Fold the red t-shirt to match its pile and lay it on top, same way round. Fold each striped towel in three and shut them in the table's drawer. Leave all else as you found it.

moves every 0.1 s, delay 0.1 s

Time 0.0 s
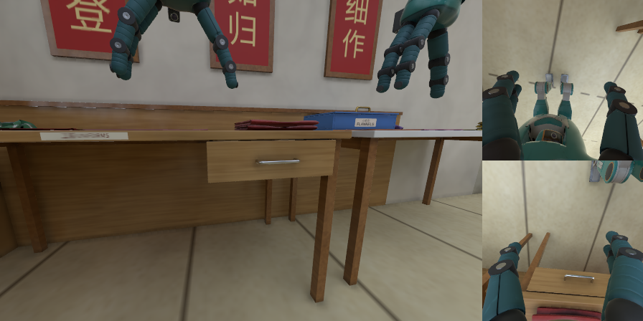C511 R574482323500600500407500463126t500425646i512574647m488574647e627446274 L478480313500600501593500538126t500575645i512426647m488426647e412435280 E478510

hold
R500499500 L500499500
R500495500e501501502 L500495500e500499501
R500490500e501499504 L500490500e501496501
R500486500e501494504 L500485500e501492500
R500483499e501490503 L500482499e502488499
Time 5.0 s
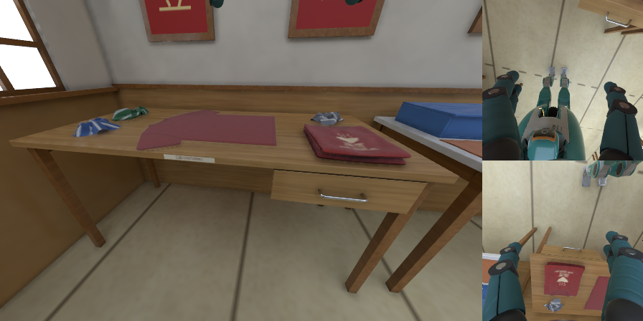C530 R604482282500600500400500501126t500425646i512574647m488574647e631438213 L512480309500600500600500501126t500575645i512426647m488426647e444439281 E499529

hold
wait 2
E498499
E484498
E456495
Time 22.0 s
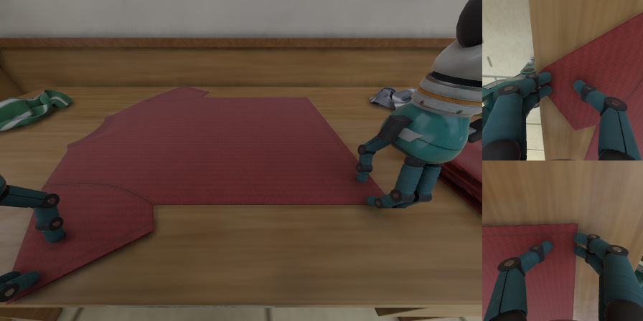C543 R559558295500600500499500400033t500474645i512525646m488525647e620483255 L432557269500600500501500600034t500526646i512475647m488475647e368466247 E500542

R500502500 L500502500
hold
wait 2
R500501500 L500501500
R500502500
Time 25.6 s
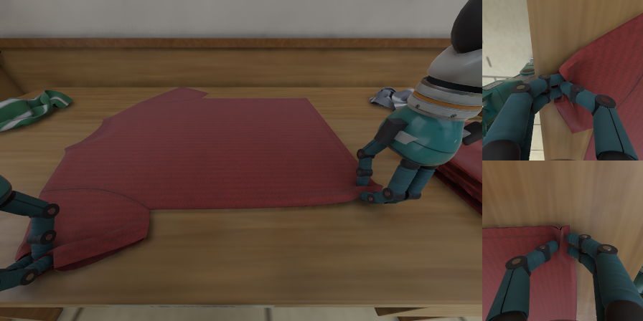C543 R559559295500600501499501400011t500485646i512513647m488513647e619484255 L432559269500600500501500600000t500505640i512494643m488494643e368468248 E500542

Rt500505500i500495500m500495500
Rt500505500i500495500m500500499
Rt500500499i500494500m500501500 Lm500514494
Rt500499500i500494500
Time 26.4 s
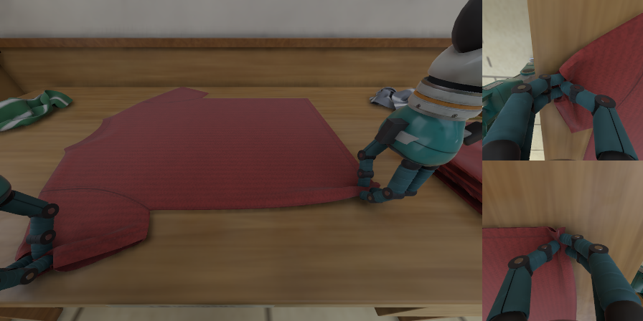C543 R559559295499600500499500400002t500487645i512503646m488510647e619484255 L432559269500600500501500600000t500505641i512494644m488495644e368468248 E500542

Rt500526485i500481489m500481490 L500502500t500484491i500515493
R500503499i500480489 Lm500515493
Rm500484492 L500502500
hold
Lt500483491
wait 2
Li500516493
Lt500483490
L500502500i500516492
Lm500516493
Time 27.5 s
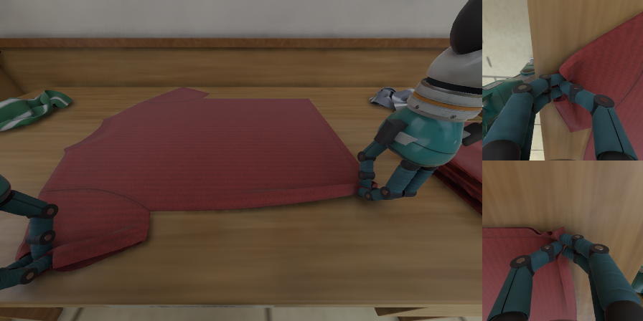C543 R559559295500600500499500400000t500492644i512503646m488505645e619484255 L432559269500600500501500600000t500505642i512494644m488495644e368467248 E500542

R501503500
hold
hold
Li500516492
hold
R500502499
hold
hold
L500501500
R501503500
Lm500516492
Lt500482490
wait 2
R500501499 L500498501
R500499499 L500493501
R501497500 L500488502i500517492
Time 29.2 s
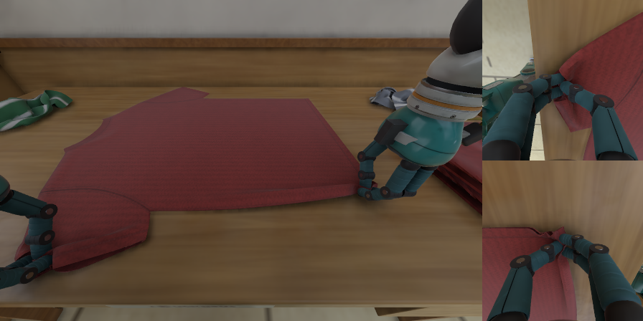C543 R559559295500600500499500400000t500491644i512503646m488505645e619484255 L432558269500600500501500600000t500505642i512494645m488495645e368467248 E500542

R501494500 L500485502
R500493501 L500483503
R500493501 L500482504
R500492502 L500480506t500481489i500517491m500517492
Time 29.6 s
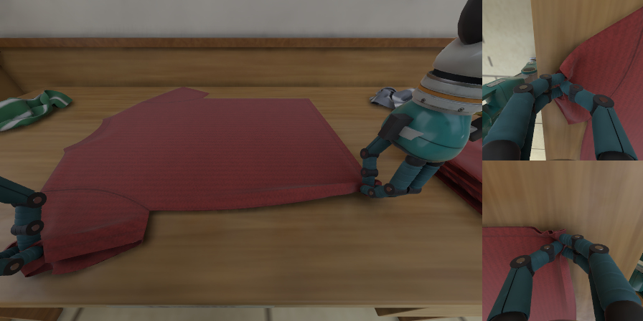C543 R559557295500600500499500400000t500492644i512503646m488504645e620483255 L432552269500600500501500600000t500505642i512495645m488495645e368463247 E500542

R500491502 L500479506
R500491502 L500478508500500501500
R501492503 L500478510m500517491
R501491505 L500478513
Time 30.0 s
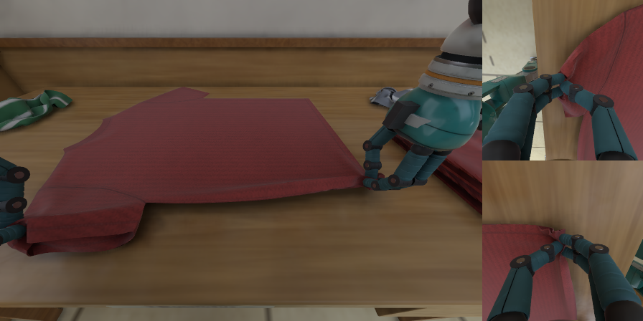C543 R559553296499600500499500400000t500492644i512503646m488504645e620481255 L432543272500600500501500600000t500505642i512495645m488495645e367458246 E500542

R500491506 L500478516
R500491507500499499500 L500479518e503488503
R500492507 L500479519
R500492508 L500481520
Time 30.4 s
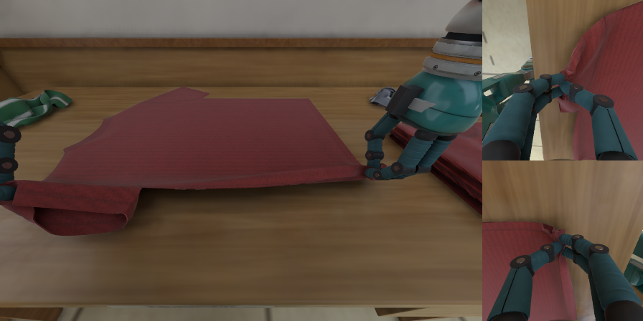C543 R559549298500600500499500400000t500492644i512503646m488504645e619479257 L432533279500600500501500600000t500505642i512495645m488495645e368454246 E500542

R500494509 L500484521
R500494510 L499485523
R500495509 L500486523
R500495508 L500489522
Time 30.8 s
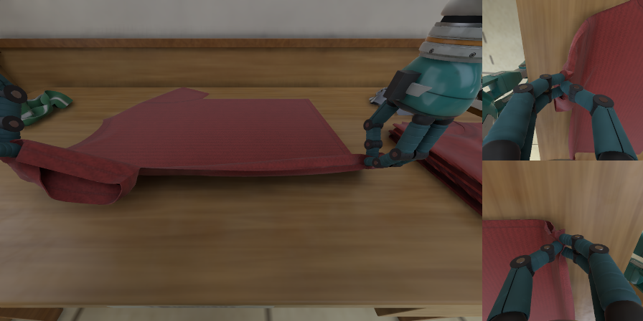C543 R559546302500600500499500400000t500492644i512503646m488504645e618478258 L432526288500600500501500600000t500505642i512495645m488495645e371452249 E500542

R500496508 L500491521
R500497508 L500492520
R500498508 L500493519
R500498508 L500495518
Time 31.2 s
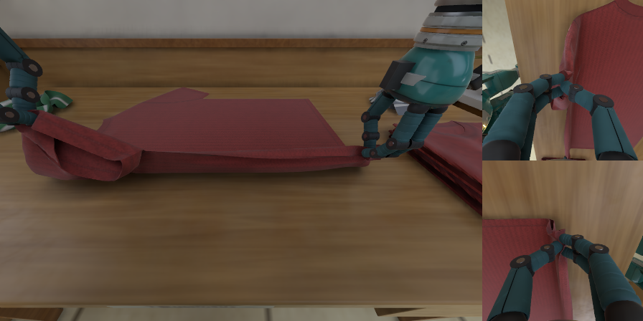C543 R559544305500600500499500400000t500492644i512503646m488504645e617478260 L432521297500600500501500600000t500505642i512495645m488495645e373452253 E500542

R500498507 L500496516
R499499505 L500497514
R499499504 L500498511
R500500503 L500499507
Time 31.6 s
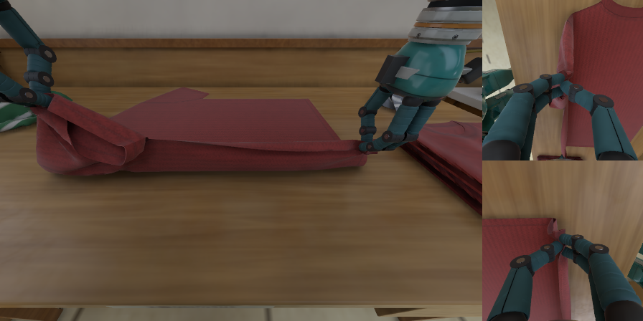C543 R559543308500600500499500400000t500492644i512503646m488504645e615478261 L432519304500600500501500600000t500505642i512495645m488495645e376452257 E500542

hold
hold
hold
hold
hold
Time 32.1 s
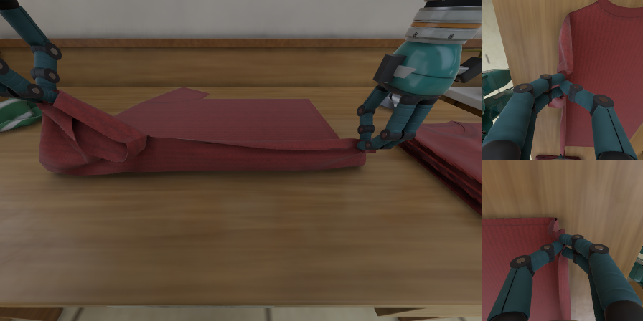C543 R559543309500600500499500400000t500492644i512503646m488504645e615478261 L433519306500600500501500600000t500505642i512495645m488495645e376452257 E500542

L500501500
R501500499
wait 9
R500500502499500500500 L500500504
R499499505 L500500509
